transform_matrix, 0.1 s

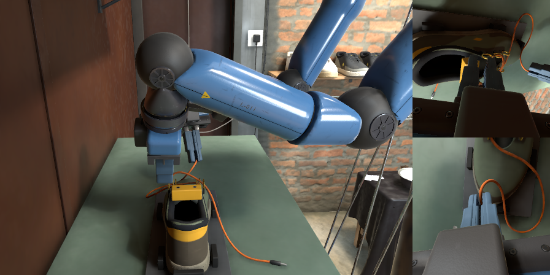R 542 -43 114, -10 51 -86, 99 17 -2, 6. L 616 151 172, 2 -42 -91, -7 -91 42, 12. Base. Camera 622 698 431, -13 -93 -34, -99 14 0
right matrix: -0.133 0.986 -0.100 0.542 0.845 0.166 0.508 -0.043 0.518 -0.017 -0.855 0.114; gripper: 0.006
left matrix: 0.997 -0.071 0.023 0.616 -0.054 -0.906 -0.420 0.151 0.051 0.418 -0.907 0.172; gripper: 0.012
base: 0.000 0.000 0.000

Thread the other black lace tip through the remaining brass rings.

right matrix: -0.489 0.866 -0.104 0.543 0.698 0.461 0.548 -0.031 0.523 0.196 -0.830 0.116; gripper: 0.000
left matrix: 0.997 -0.070 -0.045 0.621 -0.081 -0.925 -0.371 0.138 -0.016 0.374 -0.927 0.166
